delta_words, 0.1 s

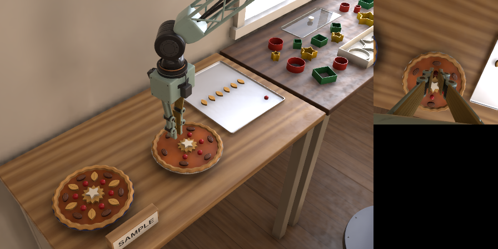R -45 918 989, 0 100 0, 62 -1 79, 15. Camera 998, 0 67 74, 100 1 0

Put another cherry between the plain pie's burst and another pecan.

R down 9 close 2
